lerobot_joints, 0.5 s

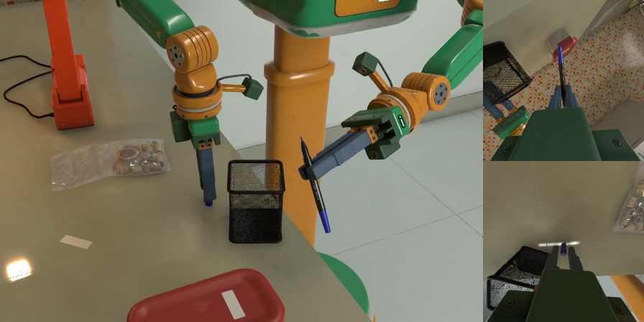R joints 59 99 -80 117 87 -67 117, 250 -351 35, 2 5 -100, -99 16 -1, 19. L joints 72 -10 -106 57 -114 -11 -16, 415 -267 149, 27 -95 -16, 85 16 50, 9. Torso joints 769. Camera 917 -588 563, -76 33 -56, 40 91 0
{"right_j1.pos": 59.3, "right_j2.pos": 99.5, "right_j3.pos": -80.5, "right_j4.pos": 117.3, "right_j5.pos": 87.1, "right_j6.pos": -67.4, "right_j7.pos": 117.4, "right_grip.pos": 24, "left_j1.pos": 72.3, "left_j2.pos": -9.9, "left_j3.pos": -105.7, "left_j4.pos": 57.4, "left_j5.pos": -114.1, "left_j6.pos": -11.0, "left_j7.pos": -15.7, "left_grip.pos": 11, "t1.pos": 769.0}

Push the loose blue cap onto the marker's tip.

{"right_j1.pos": 61.2, "right_j2.pos": 101.7, "right_j3.pos": -77.0, "right_j4.pos": 119.1, "right_j5.pos": 89.8, "right_j6.pos": -71.8, "right_j7.pos": 116.3, "right_grip.pos": 0, "left_j1.pos": 72.3, "left_j2.pos": -9.8, "left_j3.pos": -105.6, "left_j4.pos": 57.5, "left_j5.pos": -114.0, "left_j6.pos": -10.9, "left_j7.pos": -15.8, "left_grip.pos": 0, "t1.pos": 769.0}
